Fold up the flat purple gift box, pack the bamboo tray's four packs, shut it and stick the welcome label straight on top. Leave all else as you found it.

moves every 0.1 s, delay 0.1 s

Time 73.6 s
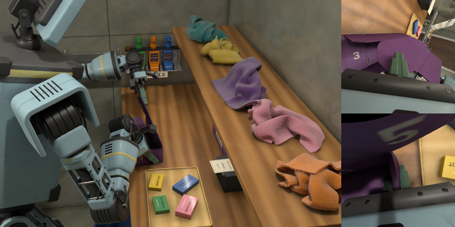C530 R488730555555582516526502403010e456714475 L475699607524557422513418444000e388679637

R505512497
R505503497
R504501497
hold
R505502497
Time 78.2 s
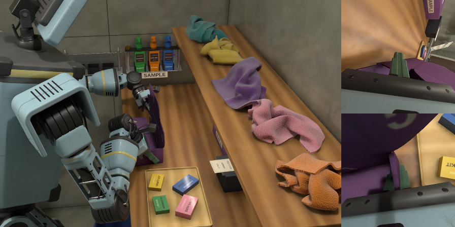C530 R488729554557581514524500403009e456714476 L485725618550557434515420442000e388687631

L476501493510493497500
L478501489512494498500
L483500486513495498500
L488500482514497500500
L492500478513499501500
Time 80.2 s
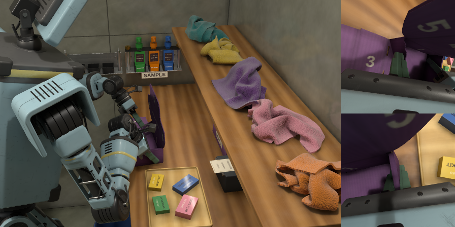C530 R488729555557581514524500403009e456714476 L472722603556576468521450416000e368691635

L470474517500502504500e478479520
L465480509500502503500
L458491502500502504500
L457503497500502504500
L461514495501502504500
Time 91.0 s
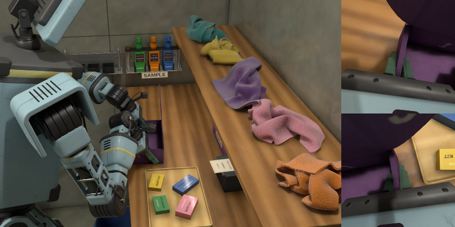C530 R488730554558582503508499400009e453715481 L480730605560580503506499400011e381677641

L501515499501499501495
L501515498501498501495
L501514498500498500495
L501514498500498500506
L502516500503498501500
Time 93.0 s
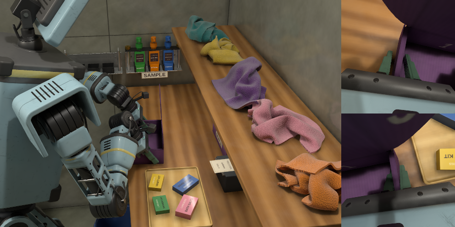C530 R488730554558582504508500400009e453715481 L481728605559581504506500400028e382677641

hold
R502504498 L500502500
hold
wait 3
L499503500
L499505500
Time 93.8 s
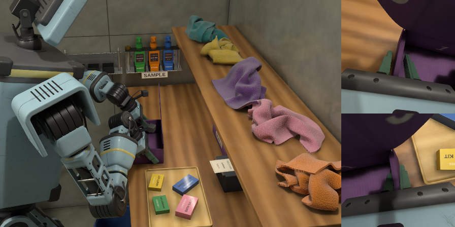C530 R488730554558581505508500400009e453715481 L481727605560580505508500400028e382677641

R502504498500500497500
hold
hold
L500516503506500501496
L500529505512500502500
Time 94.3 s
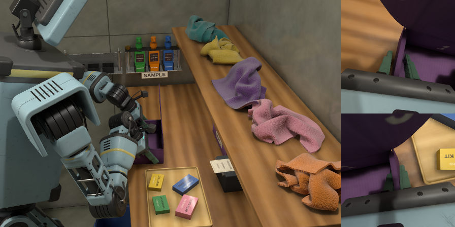C530 R488730554558581505508500400009e453715481 L481728605560580505508500400028e382677641

L500523503509500502500
hold
hold
hold
L501520501500500499497
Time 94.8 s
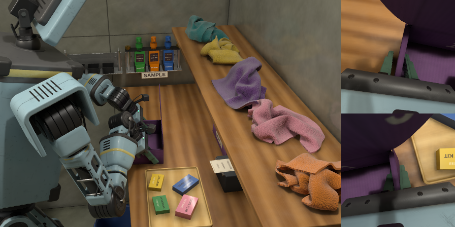C530 R488730554558581505507500400009e453715481 L481731607558581513507511401024e384678639

hold
hold
L502509498495499497507
L501497496490499496509
L498480497490499496500e489492510
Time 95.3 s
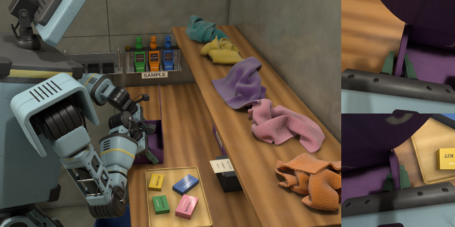C530 R488730554558581505507500400009e453715481 L480731606557582510507507400022e384678640

L493463500493499497500
L490455504495500498500
L488460510496500499500
L490470522496500500500
L491481534495500500500
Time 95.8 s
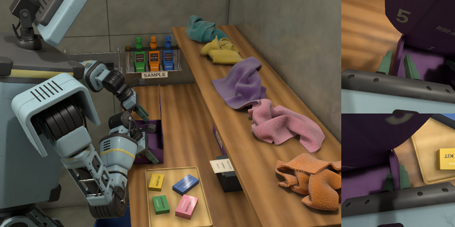C530 R488730554558581505508500400009e453715481 L476713607560580500508494400030e378670647

L493490542495500500500
L494496542495500500500e478486511
L497499526
hold
L500501500
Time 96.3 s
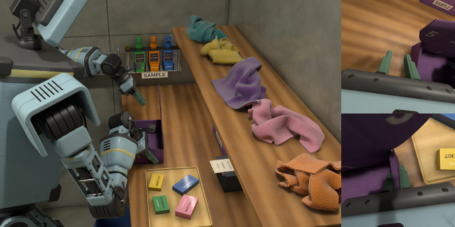C530 R488730554558581505508500400009e453715481 L473707626560580493508486401030e367663653

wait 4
L501501500
hold
hold
hold
R503504499500497497500
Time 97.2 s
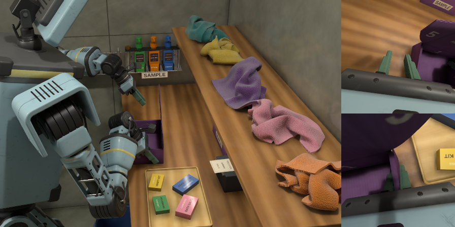C530 R488730554558581505508500400009e453715481 L473707626560580494508486401030e367663653

R504504500500494497500
R505504500500493497500
R505504500500493497500
R505504500500492497500
R505504500500493497500
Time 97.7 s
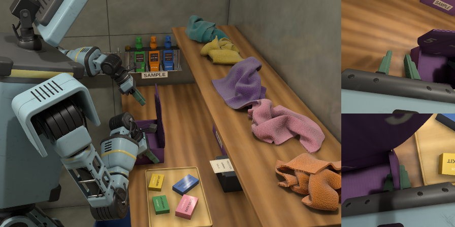C530 R489730555557582511518501402009e455715478 L473707626560580494508486401030e367663653

hold
hold
hold
R504504499500499496500
R505504501 L501500502 B498500498
R506504503500499497500 L501500505 B496500496
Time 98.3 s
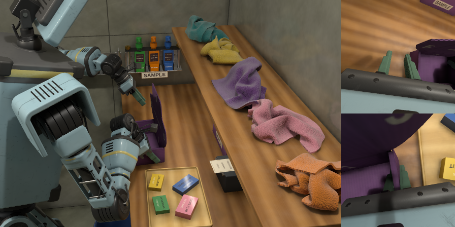C530 R489730556556581514524500403009e456714476 L473707626560580494508486401030e367663653

R507504505500499497500 L501500507500499500500 B495500495
R508504507500499497500 L501500508500498500500 B493501494
R509504509500498497500 L502501510 B491501492
R509504512500498497500 L501501512500498500500 B489501490
R510504514500498497500e508496507 L501500513500498500500 B488501489
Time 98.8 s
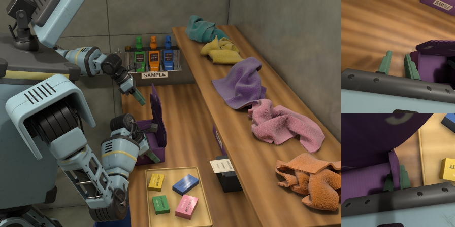C530 R489730556556581514524500403009e454714476 L473707626560580493507486401030e367662652

R510504515500498497500 L502500514500498500500 B487501488
R510504516500498497500 L503500517500497500500 B486501487
R511504517500497497500 L502501517500497501500 B485501486
R511504518500497497500 L501500518500497500500 B485501485
R511504518500497497500 L502500518500497500500 B485501485
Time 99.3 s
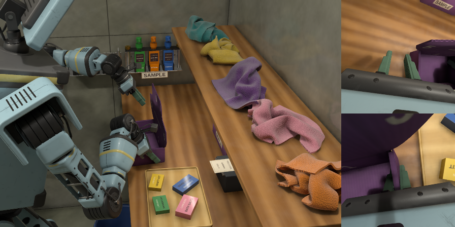C530 R489730556556581514524500403009e449712476 L472707626559580493508486401030e366662649

R511504518500497497500 L502500518500497500500 B484501485
R511504518500497497500 L502500518500497500500 B484501485
R511504518500497497500 L501500518500497500500 B484501486
R510504518500497497500 L502500517500497500500 B485501486
R510504517500497497500 L502500517500497500500 B485501486
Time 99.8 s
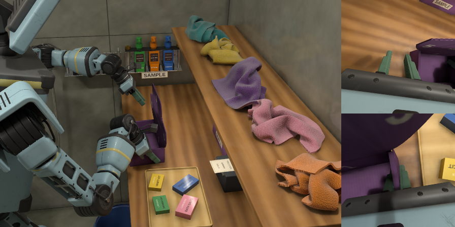C530 R489730555557581514524500403009e442709476 L472707626559580493507486401030e365661645

R509504516500497497500 L502500516500497500500 B486501487
R508504514500497497500 L502500514 B488501489
R507504512 L502500512500498500500 B489501490
R507505511500498498500 L502501511500498500500 B490500491
R506504509 L501501510500498500500 B492500492
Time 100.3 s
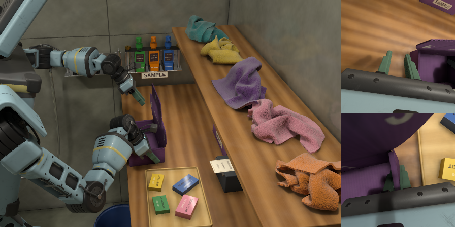C530 R489730555557581514524500403009e437705476 L472707626559580493507486401030e364660642

R505504506500499497500 L501501507 B493501493
R504504504 L501500505500499500500 B495501495
R503504502500499497500 L500500503
L500500502 B499500499
hold
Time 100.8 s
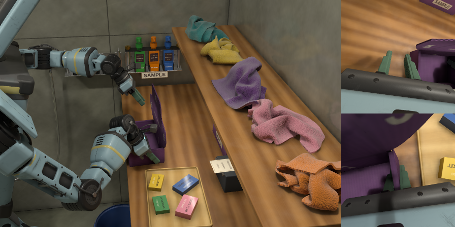C530 R489730555557581514524500403009e434704477 L472707626559580493508486401030e364660641

L501501500
hold
hold
hold
R496480498500500500519
R491461496
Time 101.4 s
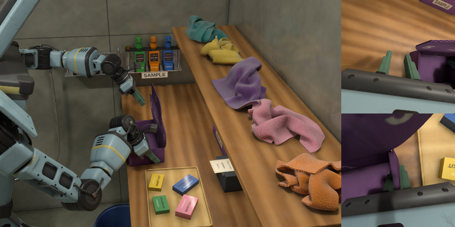C530 R489729555556582513524499403012e434704477 L472707626559580493507486401030e364660641

R491451494500498499500
R493456488499496500500
R501464477499492502500
R509477465498488504536e519496471
R517491459497486505500
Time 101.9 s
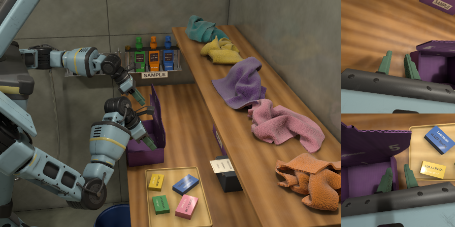C530 R486707547552583518534499406035e438701475 L472707626559580493507486401030e364660641

R523500459497485505500
R528507462497485506500
R531510466497486506500
R534513468497486505500
R535514471498486505500
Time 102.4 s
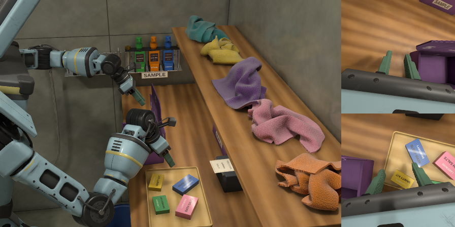C530 R500709527537589525558498419064e447699456 L472707626559580493507486401030e364660641

R533513474498486505500
R529512477498488504500
R517507486499493502500
R506503495
hold
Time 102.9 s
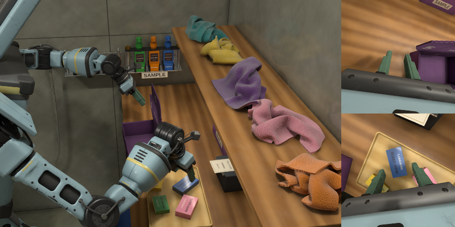C530 R514715515525593528573500432064e452693447 L472707626559580493507486401030e364660641

hold
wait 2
R499501500 L500500500
hold
hold
R500501500
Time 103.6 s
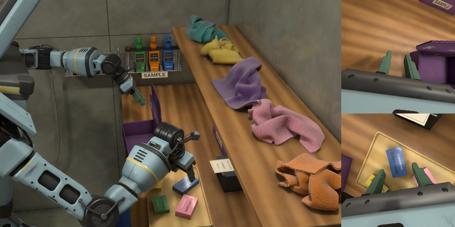C530 R514715515526593528573500432064e452693447 L472707626559580493507486401030e364660641

hold
R500503501
R501514504499499500500
R502526507499498501500
R503529508
R504525507
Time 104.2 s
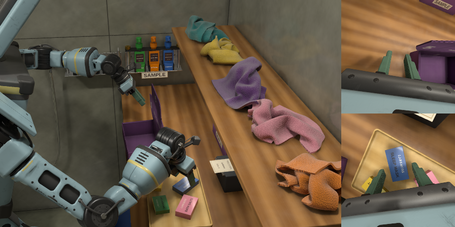C530 R515723517524593527574500433064e451694448 L472707626559580493507486401030e364660641

R504519505
R503513504
R501507502
hold
R500500500
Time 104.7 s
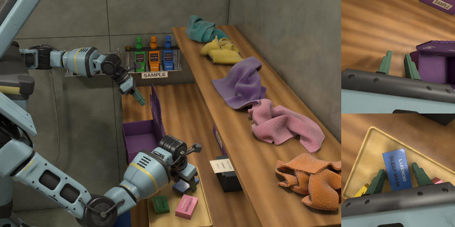C530 R516730520525593527574500433064e450696450 L472707626559580493507486401030e364660641

R500500500500500500497
hold
R500500500500500500497
hold
R500500500500500500497
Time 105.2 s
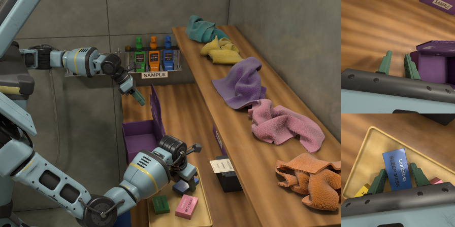C530 R516730520525593527574500433058e450696450 L472707626559580493507486401030e364660641

hold
R500500500500500500497
hold
R500500500500500500497
hold
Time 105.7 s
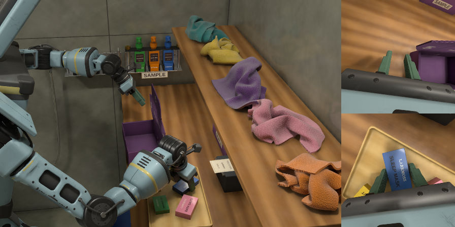C530 R516730520525593527574500433049e450696450 L472707626559580493507486401030e364660641

R500500500500500500497
hold
R500500500500500500497
hold
R500496500500500500497
R497477500500502500500
R492457500500505500500
R483453503500509500497
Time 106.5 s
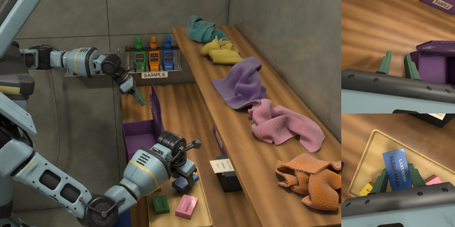C530 R515723520525593527573500431047e451695450 L472707626559580493507486401030e364660641

R473459507499513500500
R463472514499516500500
R456486520499517500500
R454496527500516500500
R458499532500516500500
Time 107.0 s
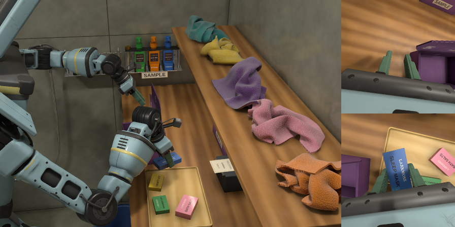C530 R497708527532593519552500415047e449697457 L472707626559580493507486401030e364660641

R464502539499516501500
R471503545499515501500
R477504550499512500500
R482504550500509500500
R486504548
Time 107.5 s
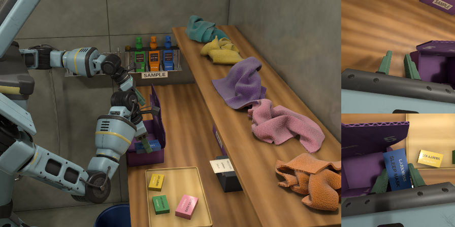C530 R480709550536593510528499404047e441698479 L472707626559580493507486401030e364660641

R488504544500501500500
R493502526
R497500509
hold
hold
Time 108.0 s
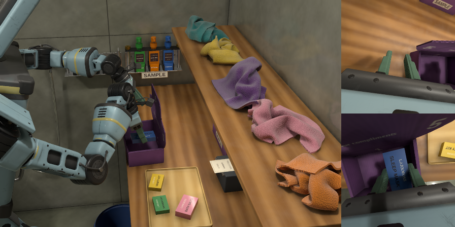C530 R476710565536593508525499403047e437693493 L472707626559580493507486401030e364660641

hold
hold
R501520500500501500500
R501538500e494511490
R501542500500501500500e494511490
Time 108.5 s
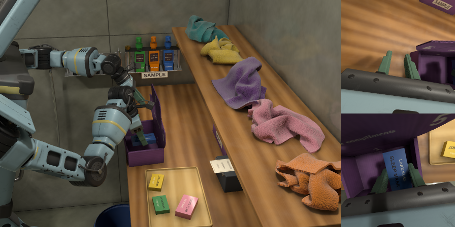C530 R476716565536593508525499403047e436694493 L472707626559580493507486401030e364660641

R501534501
R500526500500501500500
R499518500500501500508
R499509500
hold
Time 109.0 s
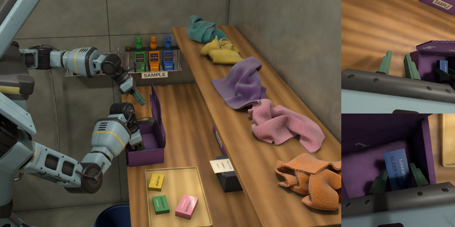C530 R477731565536593508523499403055e433698490 L472707626559580493507486401030e364660641

hold
R500497500
R500479500
R501458499
R503449494
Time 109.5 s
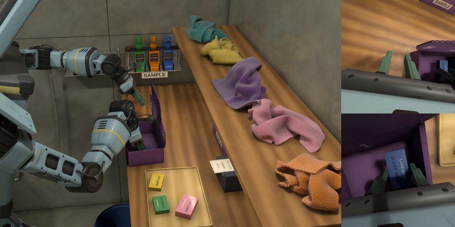C530 R477725565536593508523499403055e434698490 L472707626559580493507486401030e364660641

R505453486
R509466472500502500500
R514479461500504499540e519501473
R516490455500507498540e534494457
R516497456500510498537e538488452
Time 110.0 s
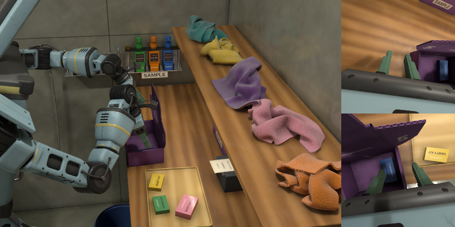C530 R481706551538592507519500402072e441695486 L472707626559580493507486401030e364660641

R517503456499511498500e528490455
R520505455499512498500e518494458
R522506455500512498500e510498461
R524508454500512498500
R525510455500513498500
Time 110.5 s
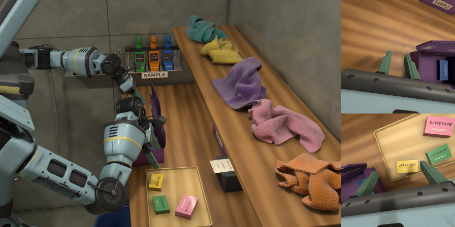C530 R491708527542591498498499400101e454691461 L472707626559580493507486401030e364660641

R526510456499513498500
R526510457499512498500
R527510457500512498500
R526511458500512498500e499497472
R524510462499511497500
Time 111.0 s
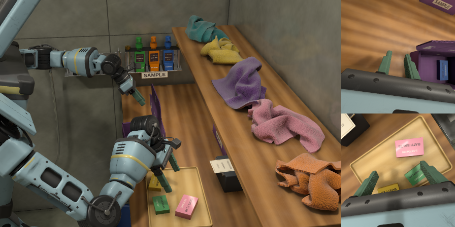C530 R506713503543589488475499403101e453692445 L472707626559580493507486401030e364660641

R516506474499508498500
R506502490
hold
hold
R503514498
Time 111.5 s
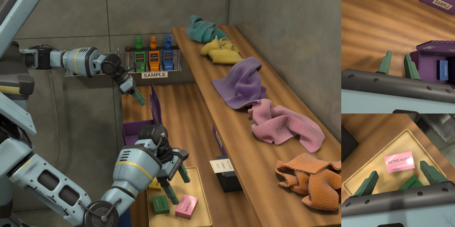C530 R511715494544588483466499406101e453691438 L472707626559580493507486401030e364660641

R506527495501500500500
R507529494
R508522496
R508517497500500499500
R506512498
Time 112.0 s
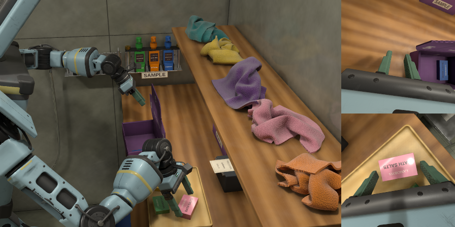C530 R515727492544588484466500406101e450694437 L472707626559580493507486401030e364660641

R503507499
hold
R500500500
R500500500500500500497
hold
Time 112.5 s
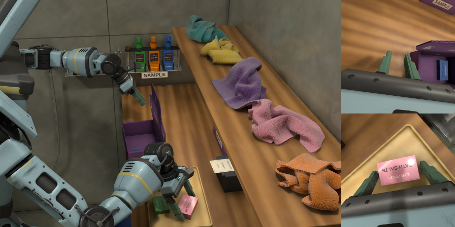C530 R516730491544588484466500406101e449694436 L472707626559580493507486401030e364660641

R500500500500500500497
hold
R500499500500500500497
hold
R500500500500500500497
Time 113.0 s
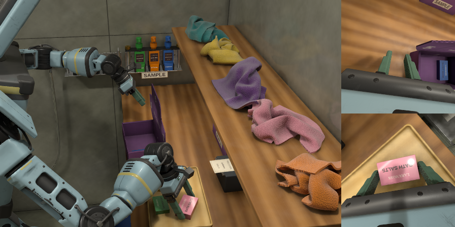C530 R516730491544588484466500406092e449694436 L472707626559580493507486401030e364660641

hold
R500500500500500500497
R500500500
R500500500500500500497
hold
R500500500500500500497
hold
R499497500500500500497
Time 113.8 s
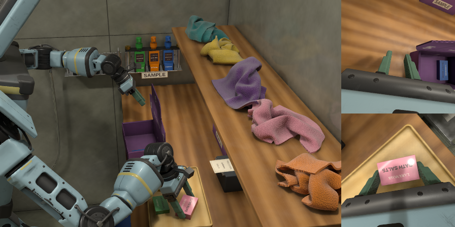C530 R516730491544588484466500406084e450694436 L472707626559580493507486401030e364660641

R496479500
R492459501e510489498
R487453509500496500497
R481461519500492501500
R477473530500491500500
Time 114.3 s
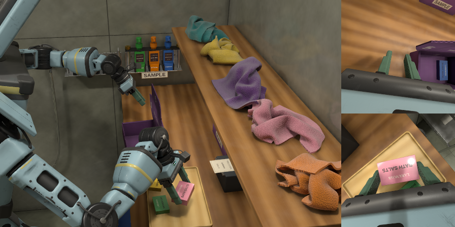C530 R511714494545588486470500405084e453691436 L472707626559580493507486401030e364660641

R475484539500490500500
R474492543500490500500
R474497544500490500500
R475499544500490500500e501501529
R476500545500490500500e500499530
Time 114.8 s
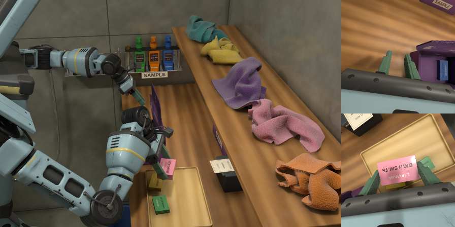C530 R498708515547588495488500401084e454692449 L472707626559580493507486401030e364660641

R478500546500490500500e498499533
R479500547500490500500e497498534
R480501548500490500500
R482501548500490500500
R484501548500490501500
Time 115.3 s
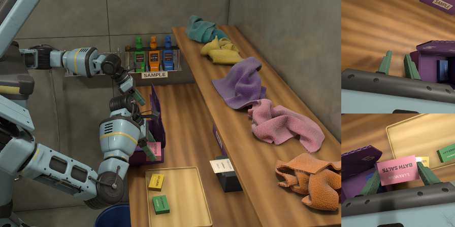C530 R486708541547588503507500400084e453691467 L472707626559580493507486401030e364660641

R485502549501490501500
R485502549501491500500
R485502549500492500500e492488535
R486501549e490484538
R487502548e486483540
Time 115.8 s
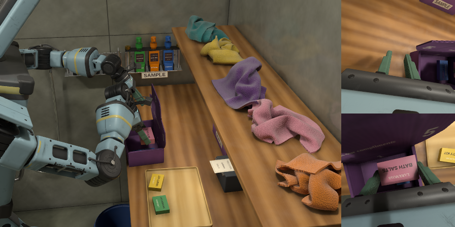C530 R478709568546588510523499403084e449686487 L472707626559580493507486401030e364660641

R487502546
R489502541
R493500524
R498500508
R501500500
